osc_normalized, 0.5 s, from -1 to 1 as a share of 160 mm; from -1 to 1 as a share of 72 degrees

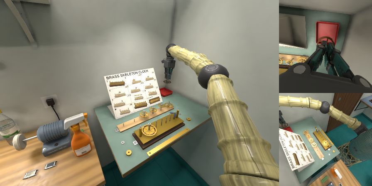R 972 -517 1029, -1 1 -100, 11 -99 -1, 6. Base. Camera 139 -25 1350, 86 -24 -46, -27 -96 0

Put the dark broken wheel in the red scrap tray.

[0.102, 0.032, -0.389, -0.002, 0.001, 0.130, 1.00, -0.001, 0.000, -0.001]
